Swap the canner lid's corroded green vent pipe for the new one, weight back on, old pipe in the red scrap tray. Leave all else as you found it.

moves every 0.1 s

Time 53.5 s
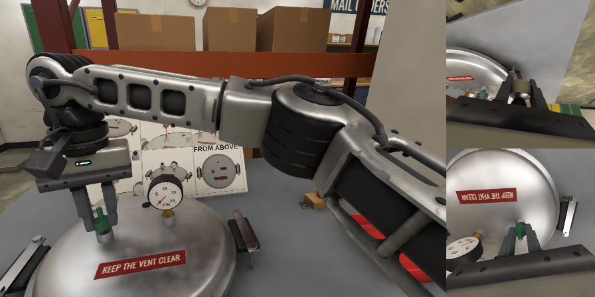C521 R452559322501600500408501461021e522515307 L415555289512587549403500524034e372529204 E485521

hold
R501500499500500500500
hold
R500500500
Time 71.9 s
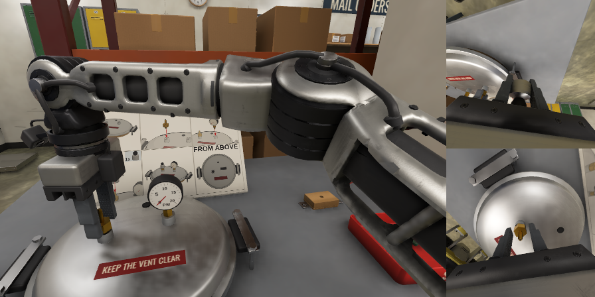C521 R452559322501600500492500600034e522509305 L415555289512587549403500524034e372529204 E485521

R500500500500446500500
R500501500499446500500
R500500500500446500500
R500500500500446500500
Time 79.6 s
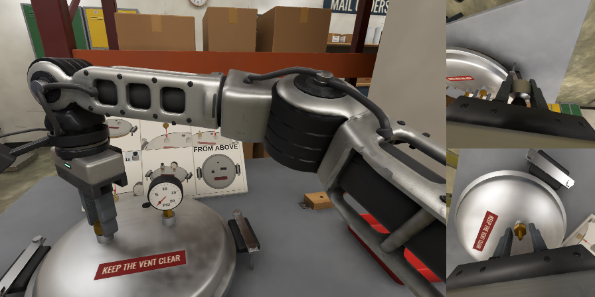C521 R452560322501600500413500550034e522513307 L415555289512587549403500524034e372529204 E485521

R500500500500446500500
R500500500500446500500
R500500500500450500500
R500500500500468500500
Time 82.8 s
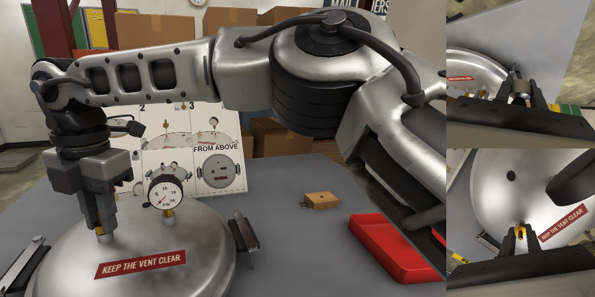C521 R452560322500600500591500458021e521501300 L415555289512587549403500524034e372529204 E485521

R500500501500554500500
R500500501500554500500
R500500501500554500500
R500500501500554500500
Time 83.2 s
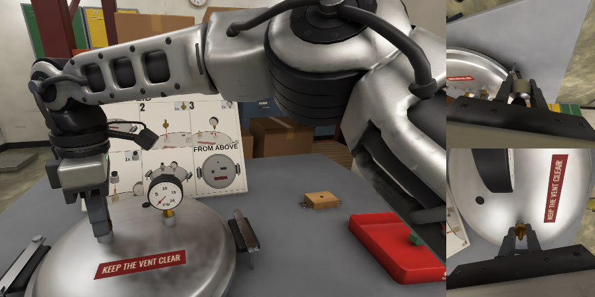C521 R452560322499600500532500405021e520498296 L415555289512587549403500524034e372529204 E485521

R500500501500551500500
R500500500500532500500
R500500500500512500500
hold
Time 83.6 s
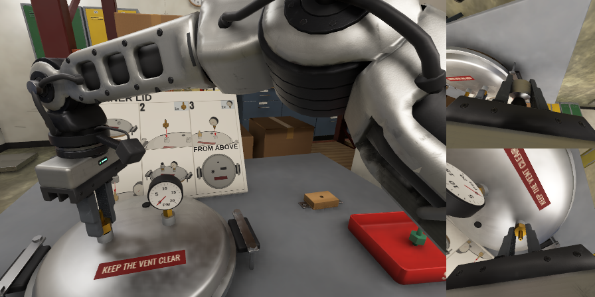C521 R452560322500600500484500401021e519496294 L415555289512587549403500524034e372529204 E485521

hold
R500500500500499500513
hold
hold
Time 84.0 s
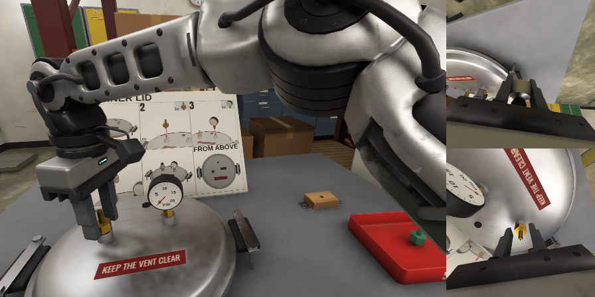C521 R452560322500600500484500401034e519496294 L415555289512587549403500524034e372529204 E485521

hold
R500500500500497500500
R500500500500478500500e501501501
R500500500500457500500
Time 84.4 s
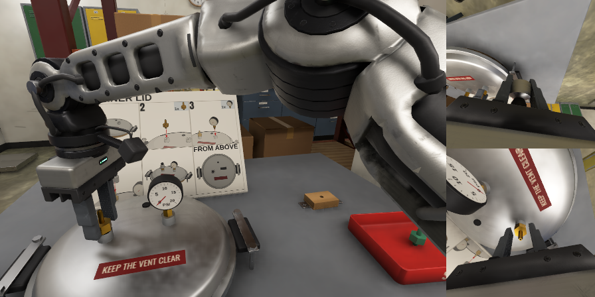C521 R452560322500600500497500400034e519496294 L415555289512587549403500524034e372529204 E485521

R501500500500448500500
R500500500500446500500
R500500500500446500500
R500500500500446500500
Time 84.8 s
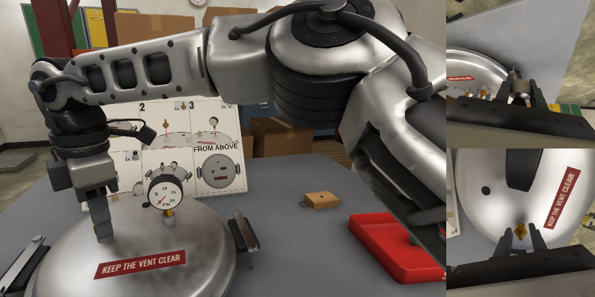C521 R452560322500600500569500428034e520500298 L415555289512587549403500524034e372529204 E485521

R501500500500446500500
R500500500500446500500
R500500500500446500500
R500500500500446500500
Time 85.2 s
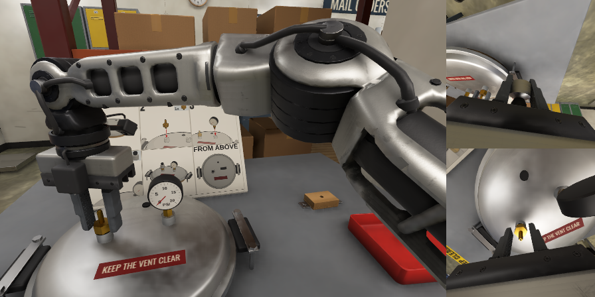C521 R452560322500600499600500500034e521504301 L415555289512587549403500524034e372529204 E485521

R500500500500446500500
R500500500500446501500e501505504
R500501500500446501500
R500500500500446500500
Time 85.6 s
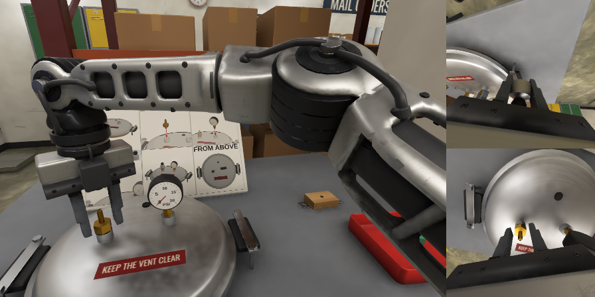C521 R452560322500600499570501572034e522506303 L415555289512587549403500524034e372529204 E485521

R500500500500446500500
R500500500500445500500
R500500500500445500500
R500500500500446500500
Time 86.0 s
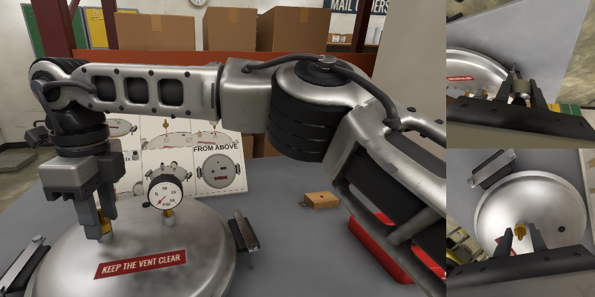C521 R452560322501600500496500600034e522510305 L415555289512587549403500524034e372529204 E485521

R500500500500446500500
R500500500500446500500
R500500500500446500500e501503502
R500500500500446500500
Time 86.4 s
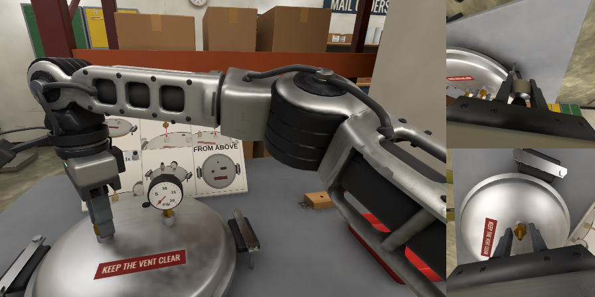C521 R452560322501600500425500566034e522512306 L415555289512587549403500524034e372529204 E485521

R500500500500446500500
R500501500500446500500
R500500500500446500500
R500500500500450500500
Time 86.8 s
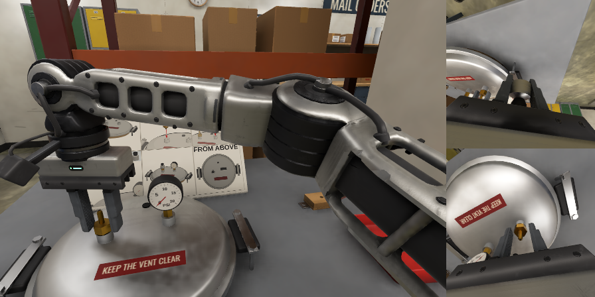C521 R452560322500600501400500492034e522515308 L415555289512587549403500524034e372529204 E485521

R500500500500468500500
hold
hold
R500500500500500500466
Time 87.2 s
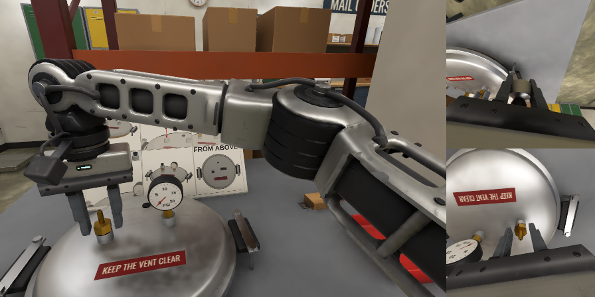C521 R452560322500600501407500464034e522516308 L415555289512587549403500524034e372529204 E485521

hold
hold
hold
R500500500500504500500
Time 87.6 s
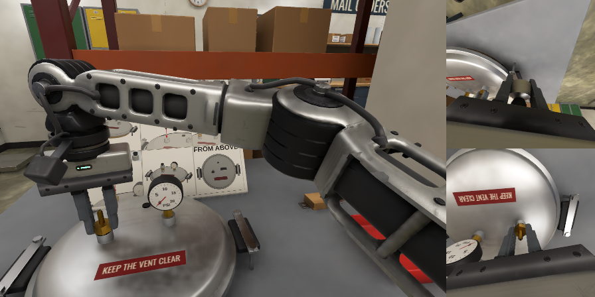C521 R452560322500600501407500464021e522516308 L415555289512587549403500524034e372529204 E485521

R500500500500522500500
R500500500500542500500
R500500500500552500500
R500500500500554500500e500491496
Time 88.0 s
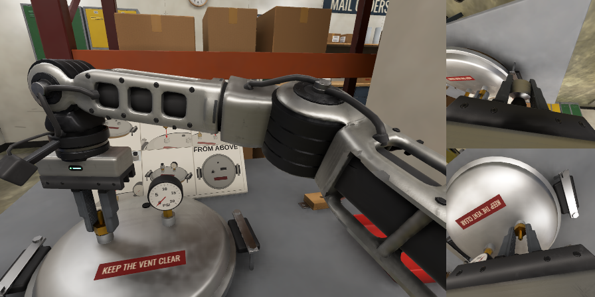C521 R452560322500600501401500515021e522515307 L415555289512587549403500524034e372529204 E485521

R500500500500554500500
R500500500500554500500
R500500500500554500500
R500500500500554500500
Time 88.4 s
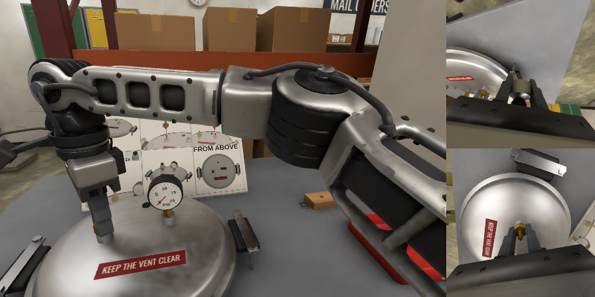C521 R452560322501600500442500582021e522511306 L415555289512587549403500524034e372529204 E485521

R500500500500554500500
R499500500500554500500
R499500500500554500500
R499500500500554500500
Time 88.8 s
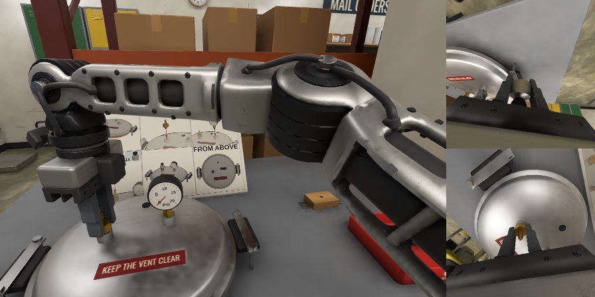C521 R452560322500600500519500598021e522509305 L415555289512587549403500524034e372529204 E485521

R499500500500554500500
R499500500500554500500e499490494
R499500501500554500500
R499500501500554500500
